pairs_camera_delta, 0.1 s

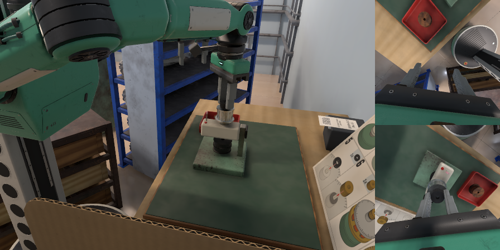R 103 -62 725, -1 88 48, -42 -44 79, 28. L 18 -222 934, -2 88 47, -94 15 -32, 72. Camera 476, 1 -88 -47

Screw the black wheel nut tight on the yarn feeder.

R: position x=+1 y=+1 z=-1 rotation rx=-0.9 ry=+23.1 rz=+12.4 grip=-28 | L: position x=+0 y=+0 z=+0
